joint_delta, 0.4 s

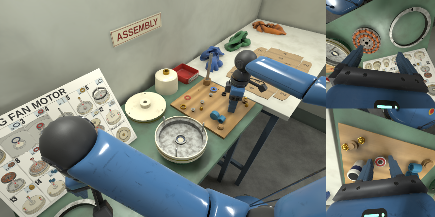R joints 7 -3 93 0 -90 -32, 414 -254 28, 0 0 -100, -43 90 0, 44. L joints 23 3 113 7 -111 -50, 439 340 176, 13 -8 -99, 50 87 0, 94. Torso joints 788. Base. Camera 198 372 618, 51 -49 -71, -72 -70 -3

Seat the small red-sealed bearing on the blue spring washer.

R500500501500499500457 B500500500
